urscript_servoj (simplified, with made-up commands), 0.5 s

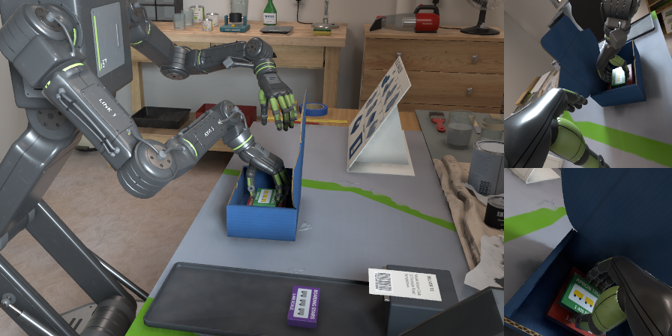R joints 42 12 -73 96 8 -86 73, 457 26 765, 0 0 -100, 100 -1 0, 49, tips 15 14 124, 21 78 125, 4 78 125, -12 78 121, -28 74 110. L joints 18 53 -16 106 86 -67 -40, 447 249 875, 9 -15 -99, -48 86 -17, 96, tips 15 12 123, 21 -106 124, 4 -107 125, -13 -107 121, -28 -104 102. Torso joints 411. Base. Camera 567 -1153 1324, -12 92 -38, 99 13 0
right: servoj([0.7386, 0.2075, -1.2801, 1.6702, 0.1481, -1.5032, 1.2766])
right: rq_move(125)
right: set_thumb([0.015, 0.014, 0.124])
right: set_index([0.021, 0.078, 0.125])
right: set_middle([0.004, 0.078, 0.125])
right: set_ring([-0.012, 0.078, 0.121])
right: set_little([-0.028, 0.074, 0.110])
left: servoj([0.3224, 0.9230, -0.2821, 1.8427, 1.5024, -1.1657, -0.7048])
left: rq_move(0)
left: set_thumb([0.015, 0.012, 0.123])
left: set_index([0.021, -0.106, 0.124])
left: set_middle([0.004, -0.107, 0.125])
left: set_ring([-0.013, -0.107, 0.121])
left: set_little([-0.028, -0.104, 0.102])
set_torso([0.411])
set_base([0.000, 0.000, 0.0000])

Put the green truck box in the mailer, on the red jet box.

right: servoj([0.7394, 0.2112, -1.2779, 1.6741, 0.1499, -1.5042, 1.2750])
right: rq_move(118)
right: set_thumb([0.015, 0.012, 0.124])
right: set_index([0.021, 0.080, 0.125])
right: set_middle([0.004, 0.080, 0.125])
right: set_ring([-0.012, 0.080, 0.121])
right: set_little([-0.028, 0.076, 0.110])
left: set_index([0.021, -0.105, 0.124])
left: set_middle([0.004, -0.107, 0.126])
left: set_little([-0.028, -0.105, 0.102])
set_base([0.000, 0.000, -0.0001])
